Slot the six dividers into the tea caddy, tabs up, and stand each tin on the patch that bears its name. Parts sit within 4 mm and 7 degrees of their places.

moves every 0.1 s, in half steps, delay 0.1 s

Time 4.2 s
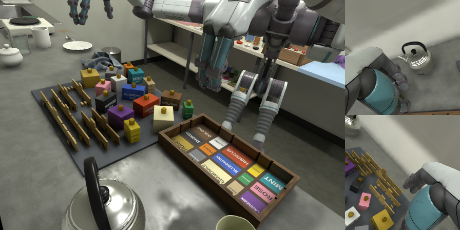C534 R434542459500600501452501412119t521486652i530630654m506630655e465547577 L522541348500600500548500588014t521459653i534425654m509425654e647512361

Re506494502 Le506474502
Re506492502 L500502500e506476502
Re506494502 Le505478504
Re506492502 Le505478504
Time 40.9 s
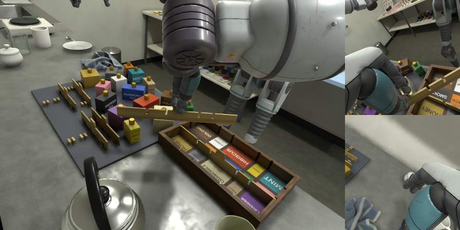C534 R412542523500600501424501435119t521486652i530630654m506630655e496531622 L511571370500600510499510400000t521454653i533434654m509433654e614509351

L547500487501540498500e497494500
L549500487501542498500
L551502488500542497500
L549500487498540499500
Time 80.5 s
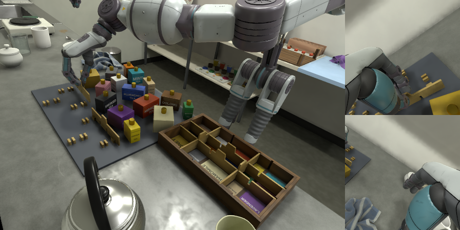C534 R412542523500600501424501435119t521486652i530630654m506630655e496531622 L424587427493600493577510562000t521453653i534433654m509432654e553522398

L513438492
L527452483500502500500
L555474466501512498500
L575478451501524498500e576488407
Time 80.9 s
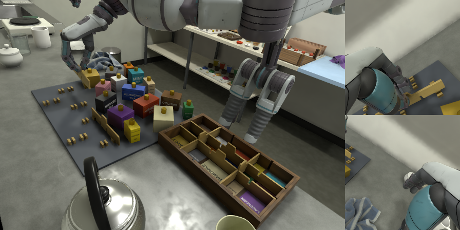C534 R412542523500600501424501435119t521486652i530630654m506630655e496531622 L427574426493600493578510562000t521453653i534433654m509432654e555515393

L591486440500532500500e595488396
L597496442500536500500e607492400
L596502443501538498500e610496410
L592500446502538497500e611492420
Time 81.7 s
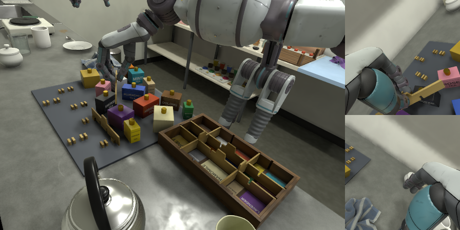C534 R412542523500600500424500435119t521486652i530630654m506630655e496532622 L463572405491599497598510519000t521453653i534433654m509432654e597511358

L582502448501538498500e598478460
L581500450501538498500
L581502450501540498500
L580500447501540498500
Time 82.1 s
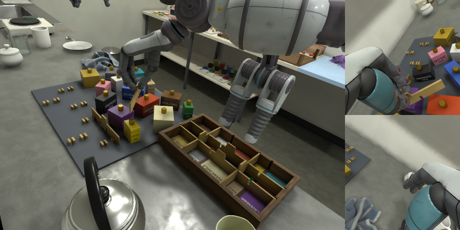C534 R412542523500600501424500435119t521486652i530630654m506630655e496532622 L481572394490600499599510491000t521453653i534433654m509432654e618507350

L582500446503538500500
L583502447504538498500
L583502447502538497500
L584502445501540498500e570504496
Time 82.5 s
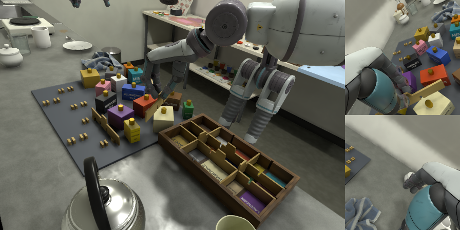C534 R412542523500600501424500435119t521486652i530630654m506630655e496532622 L499572384490600502593510464000t521453653i534433654m509432654e636505347

L587502445501540498500e568506498
L591500443501538498500e564508500
L594506442501538498500e560508502
L591506443501536498500
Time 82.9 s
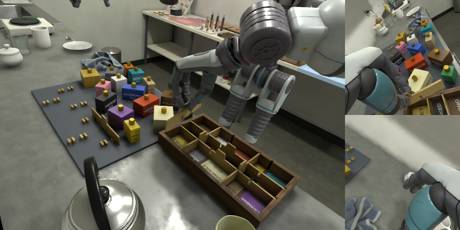C534 R412542523500600501424501435119t521486652i530630654m506630655e496532622 L517572374492600505579509440000t521453653i534433654m509432654e651507346

L579516449500528497500
L565530458500520497500
L542536473
L521536485
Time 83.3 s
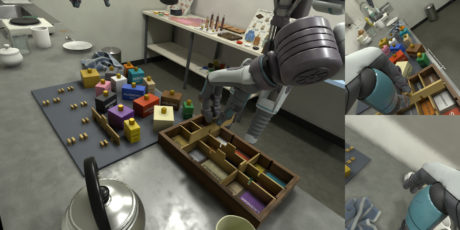C534 R412542523500600501424500435119t521486652i530630654m506630655e496532622 L534575364493600506565509425000t521453653i534433654m509432654e662508347

L506536495
L501534498e494506501
L500522500
hold
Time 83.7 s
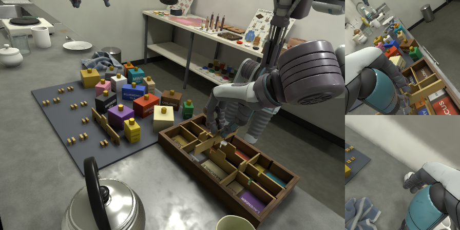C534 R412542523500600501424501435119t521486652i530630654m506630655e496531622 L537582362493600506564509424000t521453653i534433654m509432654e663511348

hold
hold
L499504504500498497500
L498506506498494496500
L496508505
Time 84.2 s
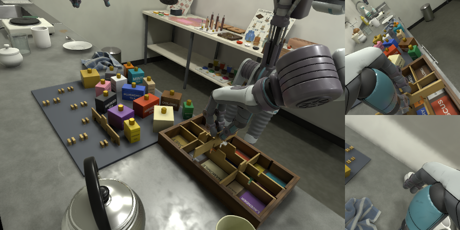C534 R412542523500600501424501435119t521486652i530630654m506630655e496531622 L537583362494600506565509424000t521453653i534433654m509432654e663511348

L499506502
L500508500
L500510500
L500508500
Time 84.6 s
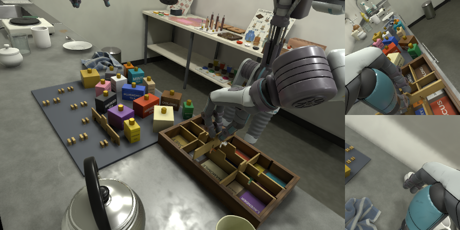C534 R412542523500600501424501435119t521486652i530630654m506630655e496531622 L537585362495600505567507426000t521453653i534433654m509432654e663511348

hold
hold
hold
L500502500
L500508500
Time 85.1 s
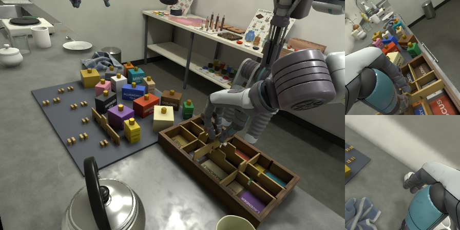C534 R412542523500600501424501435119t521486652i530630654m506630655e496531622 L537586362495600505567507426000t521453653i534433654m509432654e662511348

L500512500
L500512500
L500510500
L500510500
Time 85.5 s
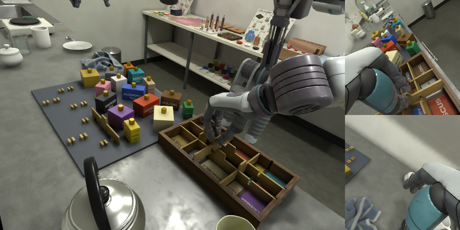C534 R412542523500600501424501435119t521486652i530630654m506630655e496531622 L537588362495600505567507426000t521453653i534433654m509432654e662512348

L500510500
L499510502
L499510502
L500512500
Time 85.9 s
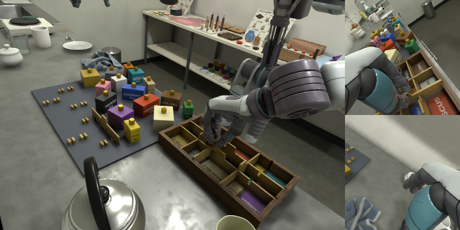C534 R412542523500600501424501435119t521486652i530630654m506630655e496531622 L537590363495600505567507426000t521453653i534433654m509432654e662513348

L500512500
L500512500
L500508500
hold
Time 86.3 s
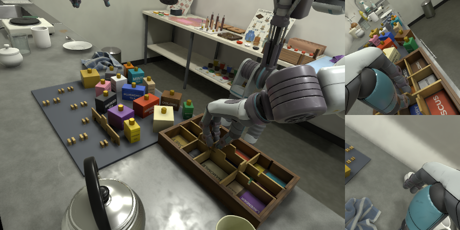C534 R412542523500600501424501435119t521486652i530630654m506630655e496531622 L537593363495600505566507426000t521453653i534433654m509432654e662514349

hold
hold
Lt501495498i499503499m500503499
Lt500499500i500501500m500501500
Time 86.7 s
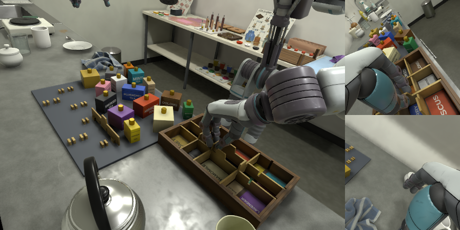C534 R412542523500600501424501435119t521486652i530630654m506630655e496531622 L537593363495600505567507426000t521453653i534433654m509432654e662515349

Lt500501500i500499500m500499500
hold
Lt500501500i500499500m500498500
Li500499500
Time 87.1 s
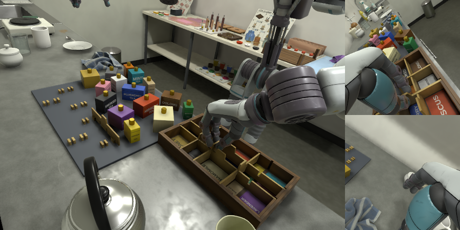C534 R412542523500600501424501435119t521486652i530630654m506630655e496531622 L537593363495600505567507426003t521455653i534432655m509431655e662515349

L500496500t500504500i500496500m500496500
L500490500t500505500i500494500m500495500
L500476500t500504500e501484496
L497460500500498500500t500501500
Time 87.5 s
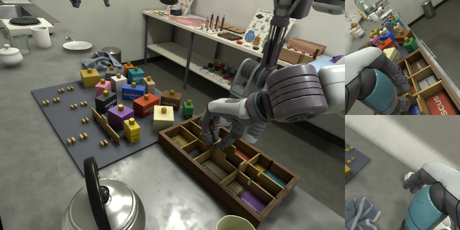C534 R412542523500600501424501435119t521486652i530630654m506630655e496531622 L537591363495600505567507426011t521459653i534428655m509427655e662514349

L488444503500488500500
L474438506500478500500
L457450511500472500500
L442466515500468500500
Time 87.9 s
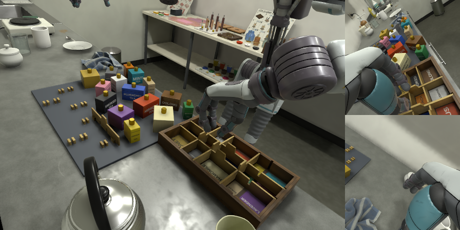C534 R412542523500600501424501435119t521486652i530630654m506630655e496531622 L533580363495600504574507433013t521459653i534426655m509425655e663510348

L430484518502466501500e464486496
L424492519502464501500
L426498520499462502500
L427502521499462502500
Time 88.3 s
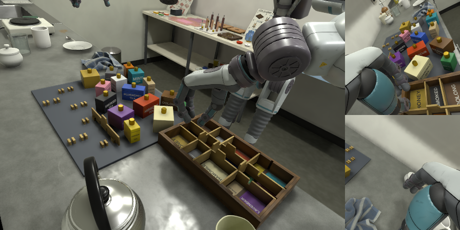C534 R412542523500600501424501435119t521486652i530630654m506630655e496531622 L518577367494600504589507454013t521459653i534426655m509425655e655507347

L431500519499462502500
L431500519499462502500
L431500519498460503500
L430502518498460503500e440498504
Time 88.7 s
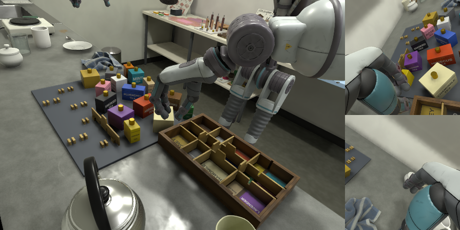C534 R412542523500600501424501435119t521486652i530630654m506630655e496531622 L504577370493600502598507480013t521459653i534426655m509425655e644505346

L431500517499462502500
L433500518499462502500
L433502518499462502500
L431502519499462502500
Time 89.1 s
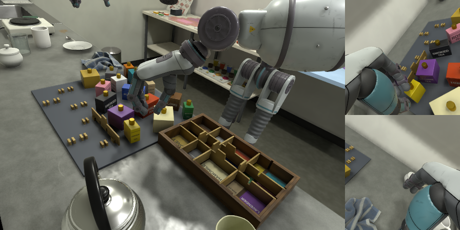C534 R412542523500600501424501435119t521486652i530630654m506630655e496531622 L489577374492600500599508508013t521459653i534426655m509425655e631506347

L429502520497462500500
L427502519497460500500e414518526
L424502519497460500500e410514531
L424506519497462500500e407516536
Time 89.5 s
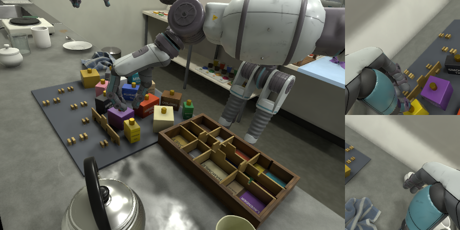C534 R412542523500600501424501435119t521486652i530630654m506630655e496531622 L474577377493600498593508535013t521459653i534426655m509425655e615511352

L426516520497464500500e407522543
L431526519497466500500e411526547
L448530514497472500500e433524541
L470534508497480500500e456522530
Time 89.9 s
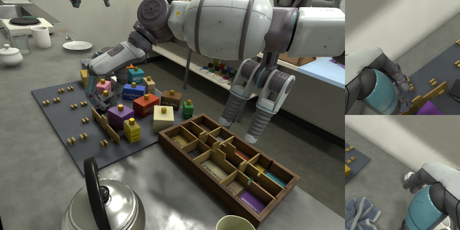C534 R412542523500600501424501436119t521486652i530630654m506630655e496531622 L459580381493600495581508557013t521459653i534426655m509425655e596514360

L488534503497486500500e477520518
L494530501497492500500e487516511
L500518500
hold
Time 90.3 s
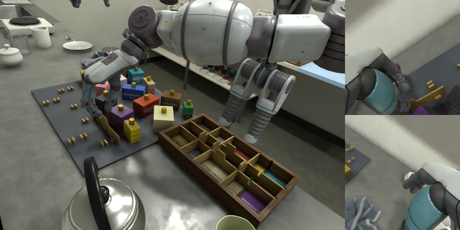C534 R412542523500600501424501435119t521486652i530630654m506630655e496531622 L456586382494600494576509564013t521459653i534426655m509425655e589518364

hold
L500502500
hold
hold
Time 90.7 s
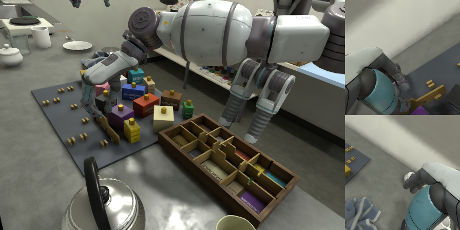C534 R412542523500600501424501435119t521486652i530630654m506630655e496531622 L456587382494600493576509564013t521459653i534426655m509425655e589519364

L501504496
L502510494
L501518496
L500524497
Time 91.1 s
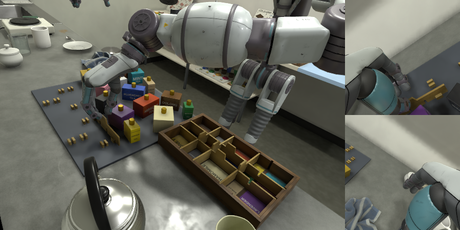C534 R412542523500600501424501435119t521486652i530630654m506630655e496531622 L456588381494600493576509564013t521459653i534426655m509425655e589519364

L500524500
L500520500
L499510502
hold
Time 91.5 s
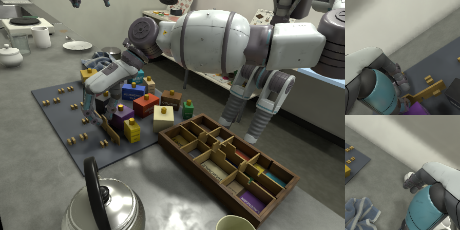C534 R412542523500600501424501435119t521486652i530630654m506630655e496532622 L456593381494600493576509564013t521459653i534426655m509425655e589522365

hold
hold
Lt500498500i499502500m500502500
L500500500502498501500t500495500i499505500m500506500
Lt500495500i500506500
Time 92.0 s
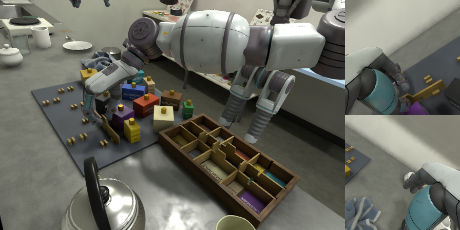C534 R412542523500600501424501435119t521486652i530630654m506630655e496531622 L456593381494600493576509564013t521459653i534426655m509426655e589522365

L502500501500500500500t500495500i500506500m500506500
L503500502t500496500i500506500m500506500
Lt500499500i500501500m500501500
Lt501496498i499502498m499501498
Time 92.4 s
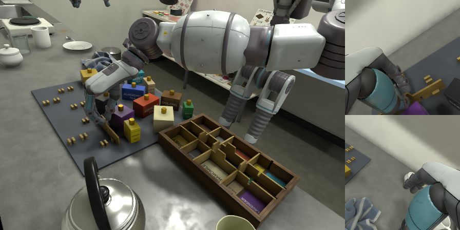C534 R412542523500600501424501435119t521486652i530630654m506630655e496531622 L456592381493600493576509565002t521454654i534432655m509432655e589522365

L500500500t501491497i499502498m499502498
L500496500t501490496i499504498m499504497
L500488500t501492497m500504498
L500468500e501480496
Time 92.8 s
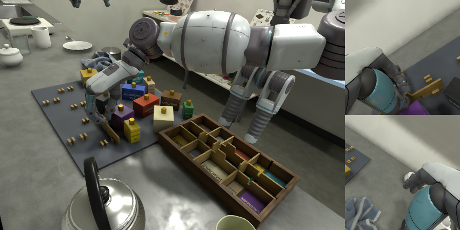C534 R412542523500600501424501435119t521486652i530630654m506630655e496532622 L457592381494600494576509565000t521453653i533432654m509432654e589522365

L500448500t501492498e500468493
L502430497e503462490
L510430497e508466486
L521438491e520470480
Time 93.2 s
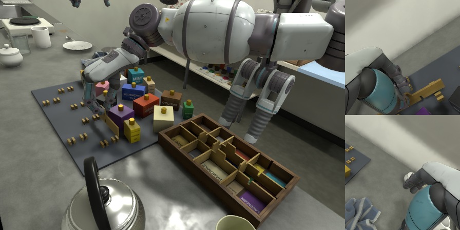C534 R412542523500600501424501435119t521486652i530630654m506630655e496531622 L457583381493600493576509565000t521453653i534433654m509432654e590517364

L537454483500504500500e539474474
L563472472500518500500e575480458
L584482460501532498500e607482449
L595494455501540498500e621486450
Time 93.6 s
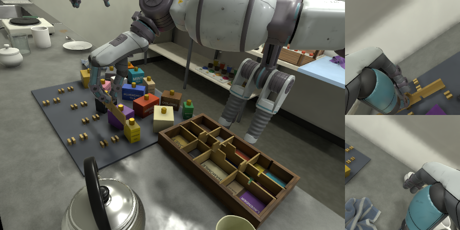C534 R412542523500600501424500435119t521486652i530630654m506630655e496531622 L464572378493599493579510560000t521453653i534433654m509432654e599511358

L591496457502542501500e621484457
L585500461503540500500e614482466
L581502463503540500500e606482473
L576498464500542500500e599478480
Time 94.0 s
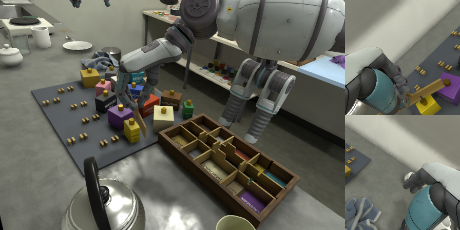C534 R412542523500600501424500435119t521486652i530630654m506630655e496532622 L484572370492600496593509535000t521453653i534433654m509432654e623508349

L578502465501542498500e592480486
L576500464503540500500e584478490
L576502464503540500500
L575502465501540498500
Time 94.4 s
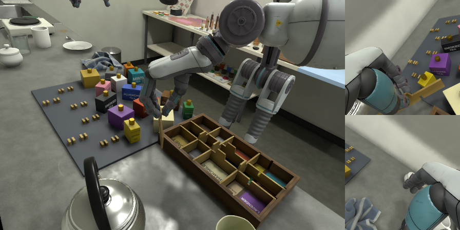C534 R412542523500600500424500435119t521486652i530630654m506630655e496532622 L500571363491600498599509507000t521453653i534433654m509432654e643504346

L573500464501542498500
L573502464503542500500
L575504465503540500500
L576502464501540498500
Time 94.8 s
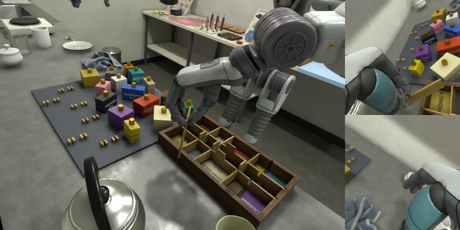C534 R412542523500600501424500435119t521486652i530630654m506630655e496532622 L515571356491600501597509478000t521453653i534433654m509432654e657503346

L577500462501542498500e542506506
L580500462501542498500e538504505
L580500462501540498500e535504506
L585506461501540498500e531504505
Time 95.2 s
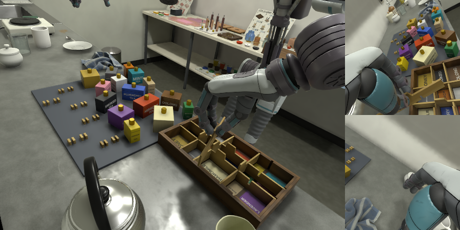C534 R412542523500600501424500435119t521486652i530630654m506630655e496531622 L532571349491600503586510450000t521453653i534433654m509432654e667504348

L587506459501540498500e528502506
L584516460501536498500e525504506
L575528465501528498500e521506505
L550536475501516498500
